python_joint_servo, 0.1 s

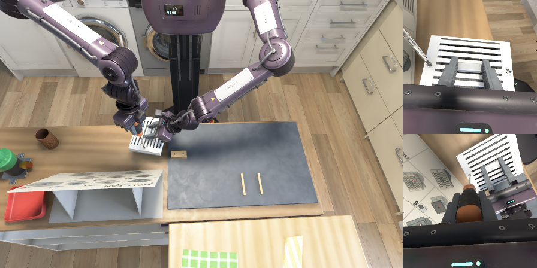R joints 113 38 -121 108 -69 12 101, 464 -175 245, 0 0 -100, -83 55 0, 29. L joints 77 13 -122 84 -10 17 -117, 400 -156 103, -16 -75 -64, -98 21 0, 39. Torso joints 897. Base. Camera 916 -11 1000, -48 6 -87, 6 100 4
right.servo_j([1.972, 0.664, -2.117, 1.878, -1.200, 0.205, 1.754])
right.gripper.move(0.029)
left.servo_j([1.343, 0.221, -2.136, 1.460, -0.167, 0.288, -2.049])
left.gripper.move(0.039)
torso.move(0.897)
base.move(0.000, 0.000, 0.000)

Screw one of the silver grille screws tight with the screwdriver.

right.servo_j([1.998, 0.655, -2.151, 1.876, -1.173, 0.224, 1.308])
right.gripper.move(0.000)
left.servo_j([1.339, 0.217, -2.139, 1.453, -0.169, 0.287, -2.049])
left.gripper.move(0.030)
